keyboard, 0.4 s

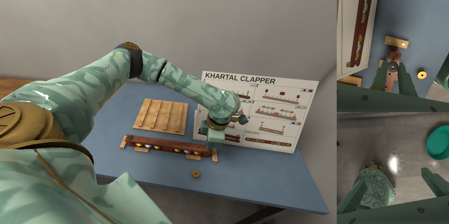R 353 637 -424, -1 100 -1, 1 -1 -100, 110. L 157 498 317, 0 100 1, -16 1 -99, 21. Base. Head 43 46. Camera 1402, 0 72 70, 100 0 0

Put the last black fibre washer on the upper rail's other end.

L> a1 f15 x21
